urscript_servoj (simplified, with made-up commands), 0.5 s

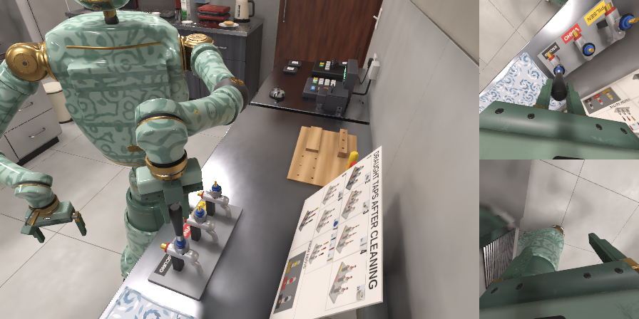R joints 18 46 -45 116 77 -109 84, 327 -250 822, 0 0 -100, 0 -100 0, 110. L joints 90 12 -67 56 123 -134 -84, 588 118 1120, 0 0 -100, -10 100 0, 26. Torso joints 392. Base. Camera 987 142 1561, -76 20 -61, 24 97 2
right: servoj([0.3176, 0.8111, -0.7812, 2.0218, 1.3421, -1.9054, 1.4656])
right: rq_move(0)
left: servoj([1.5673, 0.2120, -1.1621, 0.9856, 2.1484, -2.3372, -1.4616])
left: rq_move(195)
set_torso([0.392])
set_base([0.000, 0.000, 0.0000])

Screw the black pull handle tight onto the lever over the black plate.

left: servoj([1.4717, 0.1532, -0.9288, 0.9774, 2.0813, -2.5571, -2.5582])
left: rq_move(215)
set_base([0.000, 0.000, -0.0001])
